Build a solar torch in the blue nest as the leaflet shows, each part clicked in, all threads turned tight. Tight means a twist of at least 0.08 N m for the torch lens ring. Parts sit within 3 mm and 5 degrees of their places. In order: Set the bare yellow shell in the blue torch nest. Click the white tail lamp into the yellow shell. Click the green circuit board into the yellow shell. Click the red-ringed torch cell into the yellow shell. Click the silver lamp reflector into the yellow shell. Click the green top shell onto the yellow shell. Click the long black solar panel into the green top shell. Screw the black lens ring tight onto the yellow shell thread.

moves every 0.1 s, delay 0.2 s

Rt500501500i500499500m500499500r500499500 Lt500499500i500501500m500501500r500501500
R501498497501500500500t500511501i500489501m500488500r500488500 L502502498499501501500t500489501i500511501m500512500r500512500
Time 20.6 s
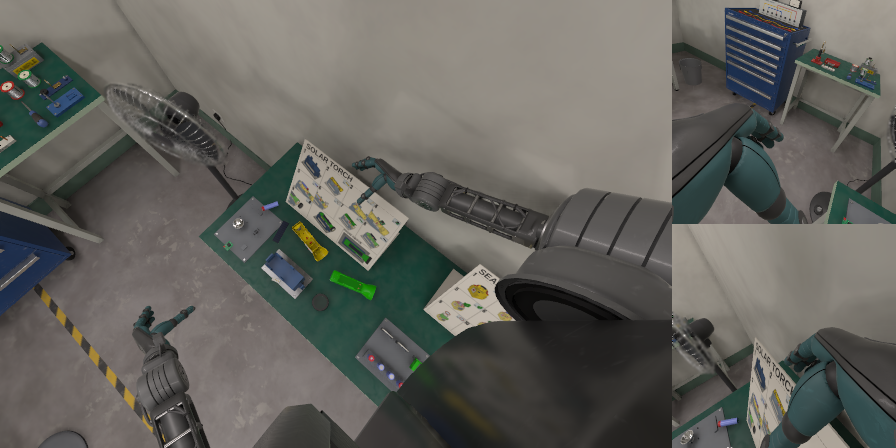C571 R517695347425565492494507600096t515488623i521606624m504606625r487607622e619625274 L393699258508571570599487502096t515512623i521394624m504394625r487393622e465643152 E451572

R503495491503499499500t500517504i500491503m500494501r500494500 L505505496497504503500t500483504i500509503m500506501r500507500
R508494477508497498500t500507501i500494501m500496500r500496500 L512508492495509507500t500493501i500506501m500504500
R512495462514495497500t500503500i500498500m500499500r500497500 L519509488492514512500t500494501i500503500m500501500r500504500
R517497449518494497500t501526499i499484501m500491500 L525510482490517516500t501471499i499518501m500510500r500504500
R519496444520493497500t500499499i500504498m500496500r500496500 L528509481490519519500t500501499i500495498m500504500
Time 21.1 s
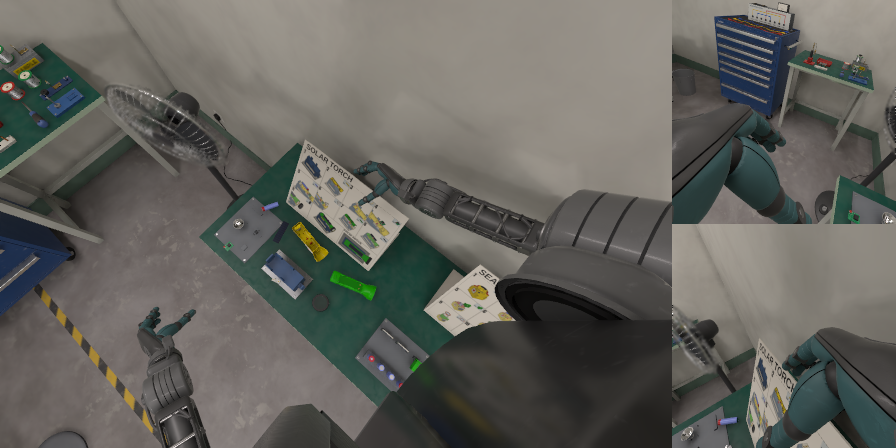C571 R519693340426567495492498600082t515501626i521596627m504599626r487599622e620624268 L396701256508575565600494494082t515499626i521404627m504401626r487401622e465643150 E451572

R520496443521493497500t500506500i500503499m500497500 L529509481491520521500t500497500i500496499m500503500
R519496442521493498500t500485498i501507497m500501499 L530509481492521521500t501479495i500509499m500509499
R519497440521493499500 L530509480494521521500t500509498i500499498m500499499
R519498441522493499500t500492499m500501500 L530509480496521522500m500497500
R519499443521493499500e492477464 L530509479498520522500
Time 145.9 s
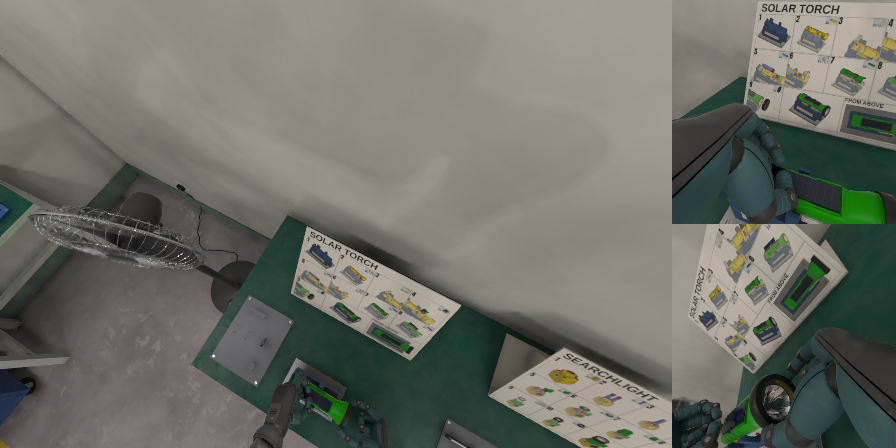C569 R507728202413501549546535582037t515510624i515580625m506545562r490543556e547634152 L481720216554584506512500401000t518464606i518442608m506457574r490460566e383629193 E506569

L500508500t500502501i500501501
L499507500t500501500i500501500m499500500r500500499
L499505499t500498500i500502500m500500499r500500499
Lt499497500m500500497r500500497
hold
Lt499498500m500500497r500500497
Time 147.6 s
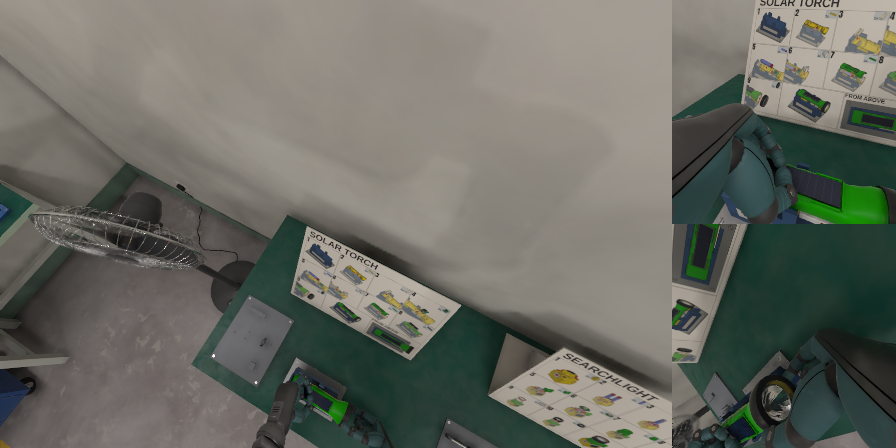C569 R506728202413501548514596524038t514509624i516579625m506545562r490543556e572624143 L482723216555584507512500401000t519462604i519445606m506456565r490458558e385631193 E506569

R498499500464500520500
R498500499464500520500e531510565
R499500500463499520500
R499500500460499521500e505510546
R499500501457499523500e490513527
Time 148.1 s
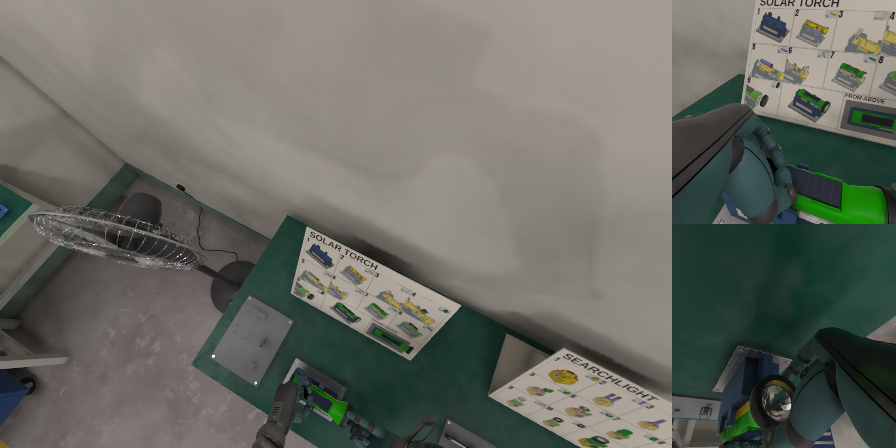C569 R506727202413500550478589460037t514510624i515579625m506545562r490543556e601630173 L482723216555583507512500401000t519461604i519446606m506456565r490458558e385631193 E506569

R499500501454500525500e476517512
R499501501454500525500e465522504
R499500500468499517500t504513500
R499500500486499508500e485508500
hold
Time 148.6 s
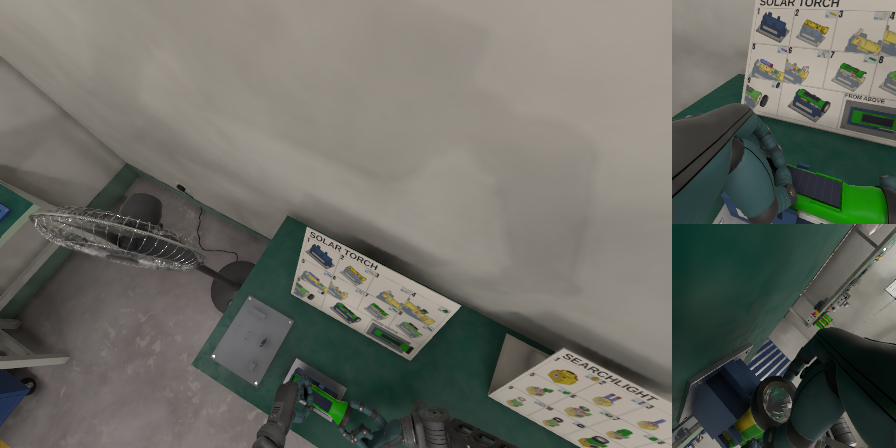C569 R506727202413501549452522415038t512509624i515579625m506545562r490543556e595638186 L482723216555584507512500401000t519462604i519446606m506456565r490458558e385631193 E506569

hold
Rt504512499i501492499
R500500500503500498500t501505500i500496500e501498493
R501500499518500490500t500499500i500501500e512490481
R501501499536500480500t499497500i500502500
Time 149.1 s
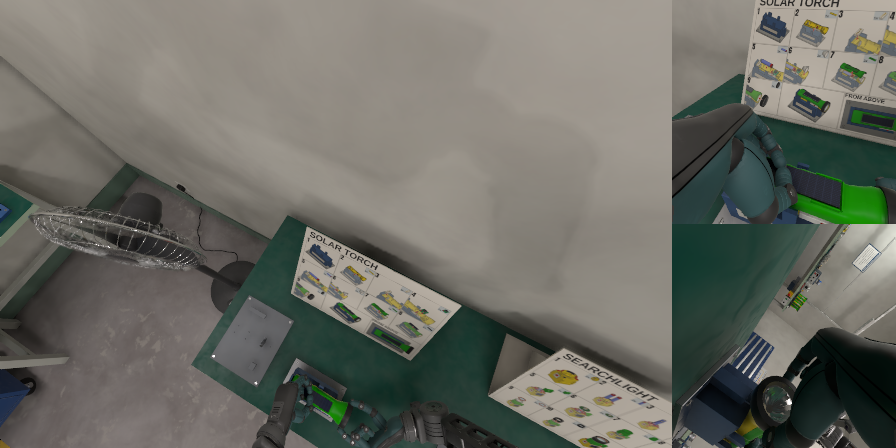C569 R506727202412501548452508413038t513509624i515579625m506545562r490543556e591639186 L482723216555584507512500401000t519462604i519446606m506456565r490458558e385631193 E506569

R501501499545500475500t499495500i500504500
R500500500547500475500t500494500i500509500m500499504r500499504
R500500501546500475500t502495500i501507500m500499506r500498506e500484461
R499500501546500475500t502500500r500497507
R499500501543500476500t502503500m500500506r500499505
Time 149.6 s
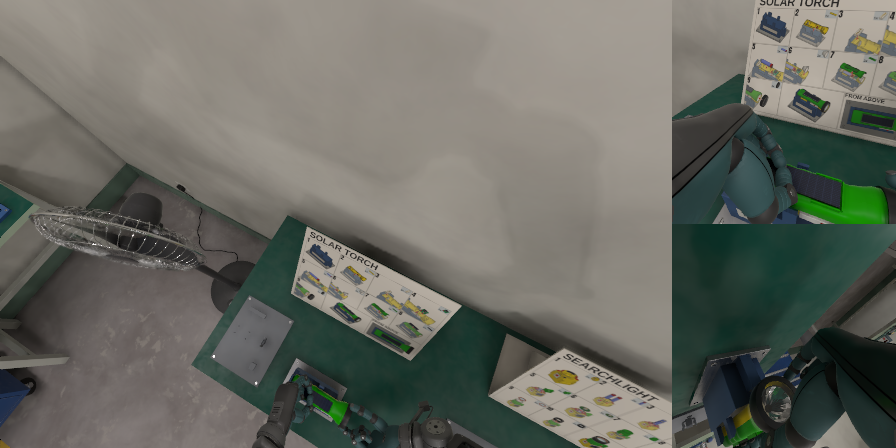C569 R506727201413501549465569437046t513504624i514584625m506544563r490542556e598631171 L482723216555583506512500401000t519462604i519446606m506456565r490458558e385631193 E506569

R499501500539500478500m500500506r500500504
R501502501537501480500t500502500m500500505
R502502499536501480500m500500503r500500502
R501501498536501480500e416491477
R501501499536501480500
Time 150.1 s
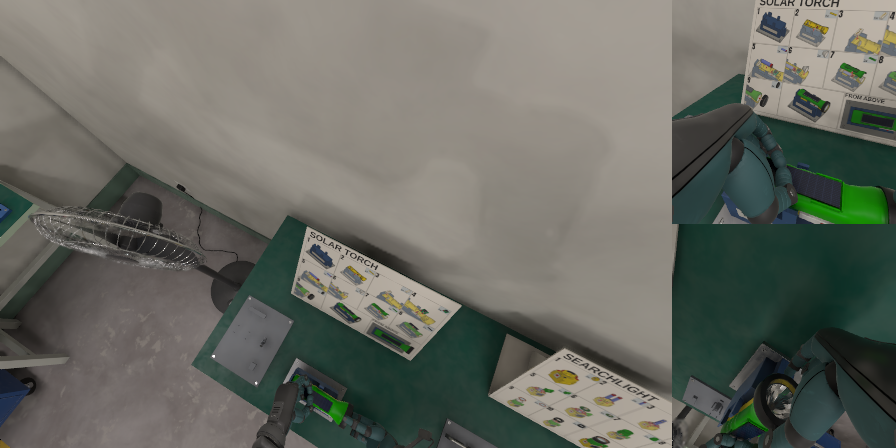C569 R506727203412500548503600505046t515505624i515589625m506543573r490540565e576624144 L482723216555584506512500401000t519461604i519446606m506456565r490458558e385631193 E506569

R499500499537501480500e446508510
R497500499538500480500e472517521
R499500501541499478500e493527531 Lt499499500i500501500
R501500502537500479500e503530535
R501500501522500487500
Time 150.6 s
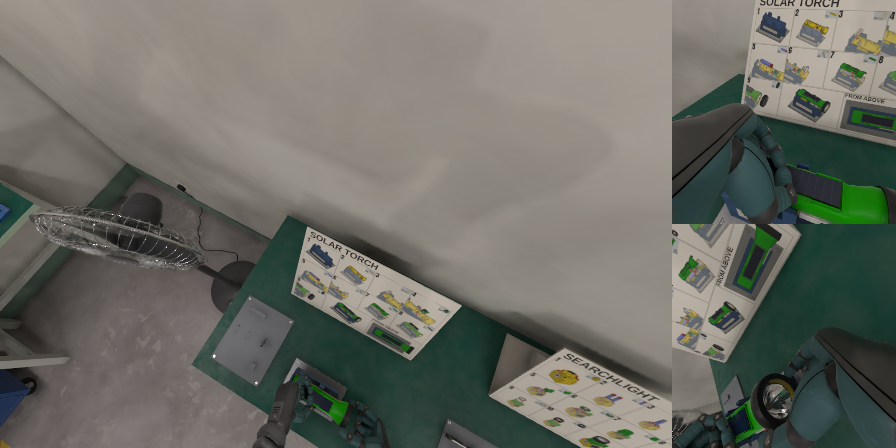C569 R506727201413501549536569563046t515505624i515589625m506543574r490540566e545625142 L482723216555584507512500401000t519461604i519446606m506456565r490458558e385631193 E506569

R501500500508500495500
R500500499
Rt500505500i500494500
hold
Rt500505500 L499505500
